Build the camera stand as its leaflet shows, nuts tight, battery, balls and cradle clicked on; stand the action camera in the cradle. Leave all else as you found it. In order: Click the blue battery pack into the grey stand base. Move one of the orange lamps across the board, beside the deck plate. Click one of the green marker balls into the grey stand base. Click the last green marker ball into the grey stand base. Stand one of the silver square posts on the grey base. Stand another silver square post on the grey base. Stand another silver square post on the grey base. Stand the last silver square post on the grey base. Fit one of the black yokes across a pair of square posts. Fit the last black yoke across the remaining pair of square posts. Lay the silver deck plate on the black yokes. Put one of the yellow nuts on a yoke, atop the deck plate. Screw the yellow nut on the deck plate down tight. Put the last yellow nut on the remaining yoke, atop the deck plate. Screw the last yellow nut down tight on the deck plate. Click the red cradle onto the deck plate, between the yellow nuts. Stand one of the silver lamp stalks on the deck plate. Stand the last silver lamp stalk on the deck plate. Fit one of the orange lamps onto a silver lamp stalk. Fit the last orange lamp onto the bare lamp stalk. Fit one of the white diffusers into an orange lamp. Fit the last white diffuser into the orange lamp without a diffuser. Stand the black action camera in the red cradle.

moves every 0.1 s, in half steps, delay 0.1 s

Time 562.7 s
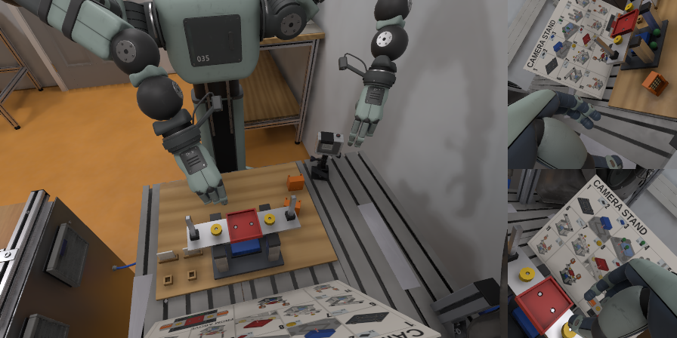C549 R490600322515598509554500416016t513520605i513559605m505538560r491534554e412522367 L561603365500600500532500595044t513489604i520432605m505432605r492466555e575512445

R609500563489428514500t500489500i500511500r500500501
R607504564488428510500t500488500i500512500
R604514566486432507500t500491500i500509500m500500501
R594540557487442505500
R578568548489454502500
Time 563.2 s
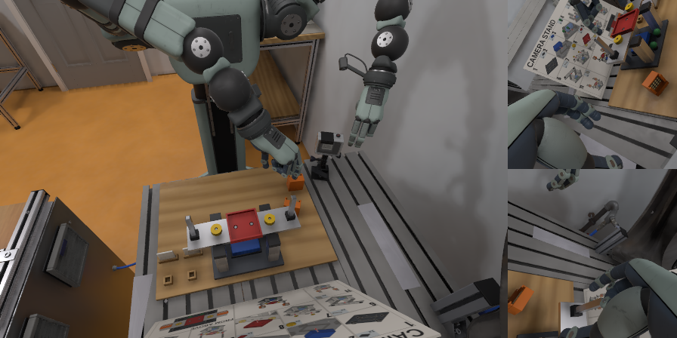C549 R519604339500600502594500465037t513505605i512574605m505537562r491534555e435525367 L561603365500600500532500595044t513489604i520432605m505432605r492466555e575512445

R545596528496474501500
R516612510498490500500e536578475
R500614502
R496602501
R497574503
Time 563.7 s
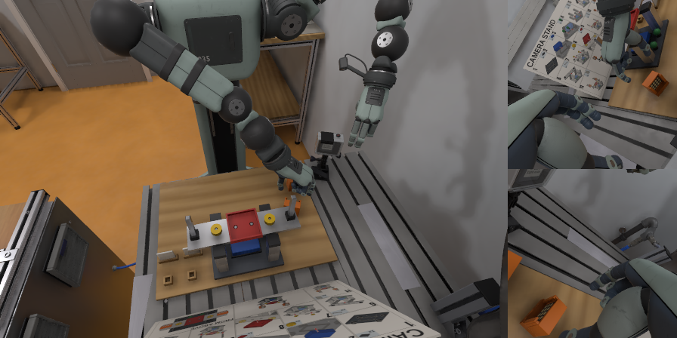C549 R525633342500600499597500477038t513505605i512575605m505537562r491534555e445543362 L561603365500600500532500595044t513489604i520432605m505432605r492466555e575512445

R497548503
R498522502
hold
hold
hold
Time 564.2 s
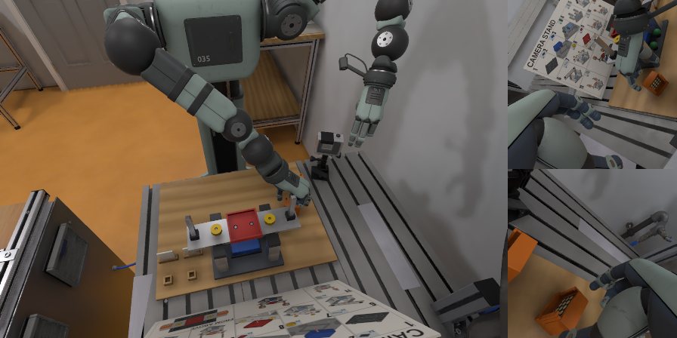C549 R526640342500600499597500477038t513505605i512574605m505537562r491534555e447548361 L561603365500600500532500595044t513489604i520432605m505432605r492466555e575512445

hold
R498506502
R496516501
R496524501
R496526499t500502500i500499500
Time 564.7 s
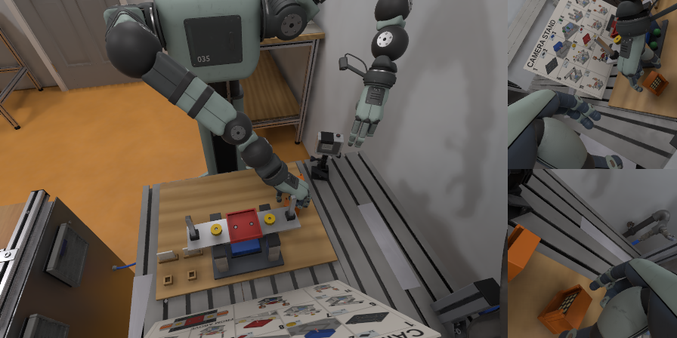C549 R525644342500600499597500477038t513505605i512574605m505537562r491534555e447550361 L561603365500600500532500595044t513489604i520432605m505432605r492466555e575512445

R498520500t500505500i500495500
R498512502t500509500i500492500
R498506502t500510500i500490500
Rt500502500i500498500
Rt500508499i501491499m500500499r500500499
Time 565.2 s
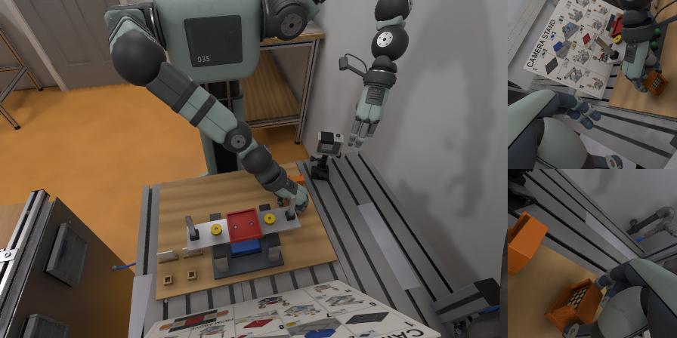C549 R525647342500600499597500477027t513512605i512567605m505537562r491534555e448553361 L561603365500600500532500595044t513489604i520432605m505432605r492466555e575512445

Rt501515497i502485497m500500497r500500497
R498496502t501519496i502481496
R497482503m500500497
R497460503t502520496i502480496m500500497r500500498
R498432502r500500498
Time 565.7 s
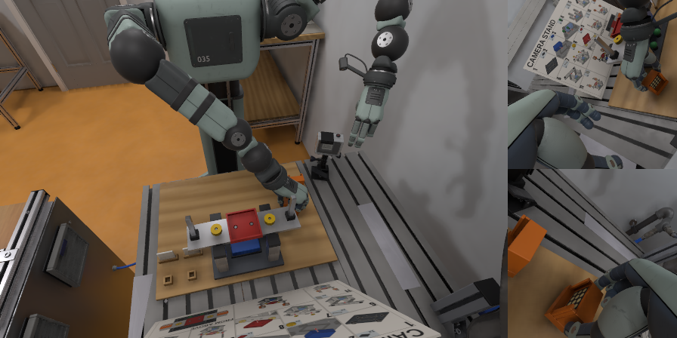C549 R525643342500600499597500477024t513514604i513565605m505537558r491534552e447550361 L561603365500600500532500595044t513489604i520432605m505432605r492466555e575512445

R498408502m500500497r500500498e480444506
R498392502
R496384501m500500498r500501498
R484384497500498500500m500500498
R470392487500494500500
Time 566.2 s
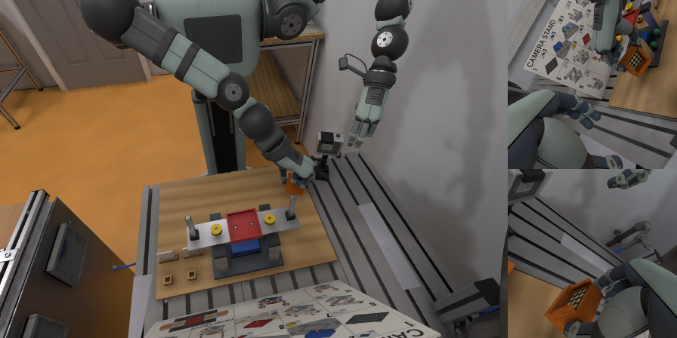C549 R523611341500600499598500478024t513514604i513565605m505537554r491535549e440531365 L561603365500600500532500595044t513489604i520432605m505432605r492466555e575512445

R444412474500488500500m500501498r500501498
R419436460500480500500
R403458448500476500500
R397472445502474500500
R397480445502474500500
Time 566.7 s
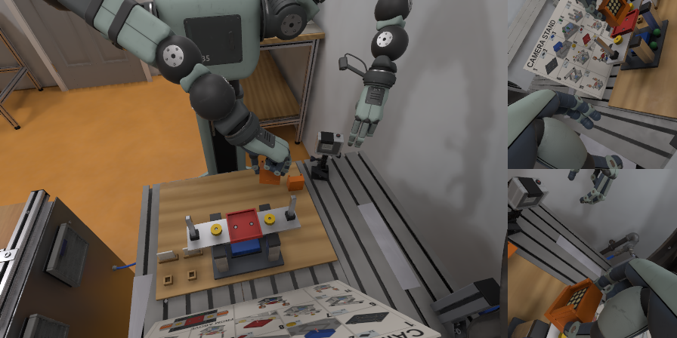C549 R503598330500600499600500495025t513514604i513565605m505538553r491535547e422523366 L561603365500600500532500595044t513489604i520432605m505432605r492466555e575512445

R397484445500474500500
R397486447500474500500
R397486447500476500500
R406490451500480500500
R419496458500486500500
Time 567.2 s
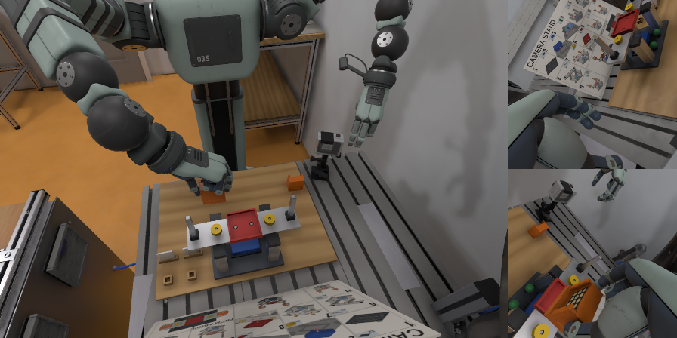C549 R475595315501600499598500518025t513514604i513565605m505538553r491535547e410526364 L561603365500600500532500595044t513489604i520432605m505432605r492466555e575512445

R443504471500492500500
R467510485500496500500
R487508495
hold
hold
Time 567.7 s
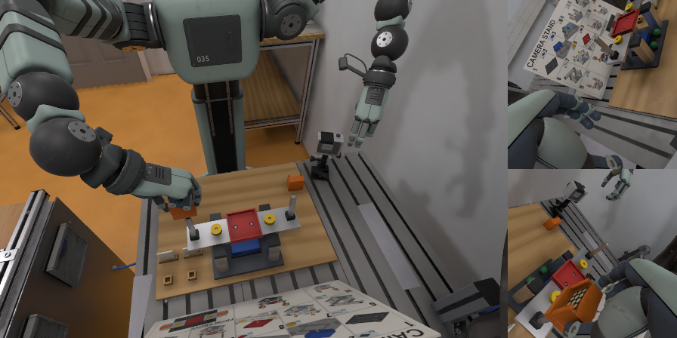C549 R467596311501600499597500523025t513514604i513565605m505538553r491535547e407528363 L561603365500600500532500595044t513489604i520432605m505432605r492466555e575512445

hold
hold
R498502500502502502500
R500506498503504503500
R502510498504504501500
